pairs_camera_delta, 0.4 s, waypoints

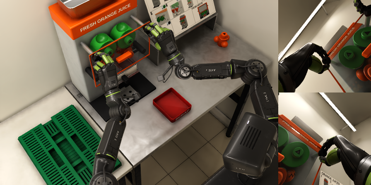R 43 -257 1316, -62 -62 48, -10 -54 -83, 26, tips 15 26 124, 24 67 125, 6 67 125, -10 42 57, -22 42 51. L -159 -126 1223, -63 -61 48, -23 74 63, 26, tips 15 -26 124, 24 -67 125, 6 -67 125, -10 -42 56, -22 -41 51. Base. Camera 1305, -2 -60 -80

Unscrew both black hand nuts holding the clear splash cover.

R: position x=+0 y=-1 z=-1 rotation rx=+27.1 ry=+26.5 rz=-20.7 grip=-15 thumb thumb_x=+1 thumb_y=+16 thumb_z=-4 index index_x=-1 index_y=-8 index_z=-2 middle middle_x=-1 middle_y=-6 middle_z=-2 ring ring_x=+0 ring_y=+0 ring_z=+0 little little_x=+0 little_y=+0 little_z=+0 | L: position x=+2 y=-2 z=+1 rotation rx=+28.0 ry=+26.4 rz=-20.9 grip=-15 thumb thumb_x=+3 thumb_y=-17 thumb_z=-4 index index_x=-1 index_y=+9 index_z=-3 middle middle_x=+1 middle_y=+7 middle_z=-3 ring ring_x=+0 ring_y=-2 ring_z=-1 little little_x=+1 little_y=+1 little_z=+1 | base forward=+0 left=+0 turn_left=+0.0
